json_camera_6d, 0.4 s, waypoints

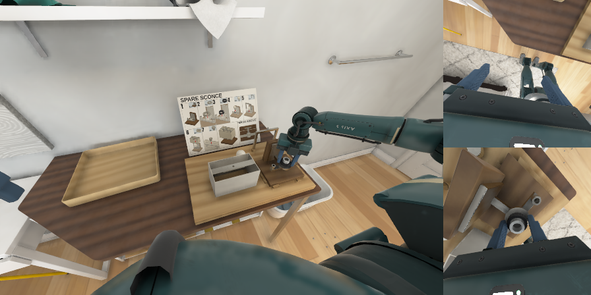R 269 57 619, 0 73 68, 93 25 -26, 44. L -365 78 201, 0 73 68, 95 -21 23, 110. Base. Camera 572, 0 -73 -68
{"right": {"position": [0.269, 0.057, 0.619], "rotation": [0.364, -0.634, 0.682, 0.931, 0.250, -0.265], "gripper": 0.044}, "left": {"position": [-0.365, 0.078, 0.201], "rotation": [-0.308, -0.646, 0.699, 0.951, -0.209, 0.226], "gripper": 0.110}, "base": [0.000, 0.000, 0.000]}

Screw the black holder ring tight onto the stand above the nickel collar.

{"right": {"position": [0.269, 0.057, 0.619], "rotation": [0.459, -0.605, 0.650, 0.888, 0.315, -0.335], "gripper": 0.031}, "left": {"position": [-0.365, 0.078, 0.201], "rotation": [-0.308, -0.646, 0.699, 0.951, -0.209, 0.226], "gripper": 0.110}, "base": [0.000, 0.000, 0.000]}
